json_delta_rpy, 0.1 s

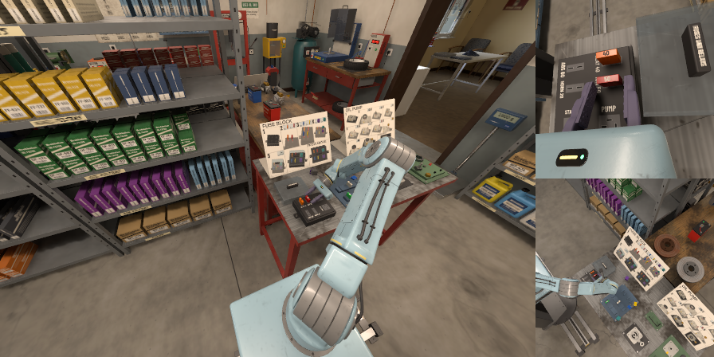R 463 -235 939, -3 85 -53, 100 3 -1, 40. Base. Camera 16 153 1582, 67 -27 -69, -38 -93 0

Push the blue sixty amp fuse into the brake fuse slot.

{"arm": {"position": {"x": 0.4, "y": -4.4, "z": 7.1}, "rotation": {"roll": -0.7, "pitch": -0.3, "yaw": 0.5}}}
